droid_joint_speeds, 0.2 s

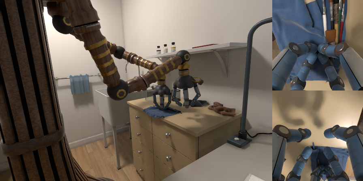R joints -38 21 45 101 -15 -109 -146, 666 -217 240, 10 0 -99, -70 71 -7, 48, tips 0 -34 179, 34 0 179, 0 33 178, -33 0 178. L joints 18 69 -110 83 70 -69 -64, 645 -15 165, 0 0 -100, 71 70 0, 8, tips 0 14 179, 14 0 178, 0 -14 179, -14 0 179. Torso joints 463. Base. Camera 0 -781 494, 48 86 -18, 86 -50 -7

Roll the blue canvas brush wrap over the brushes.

[0.02, 0.04, -0.02, -0.06, -0.03, -0.02, 0.00, 0.73, 0.000, -0.019, -0.001, 0.018, 0.000, 0.000, 0.000, 0.018, -0.001, -0.023, 0.000, -0.001, 0.02, 0.02, 0.01, 0.06, 0.00, -0.03, 0.02, 0.92, 0.000, 0.034, 0.002, 0.024, 0.000, -0.001, 0.001, -0.026, 0.000, -0.026, 0.000, 0.000, 0.000, 0.000, 0.000, 0.00]
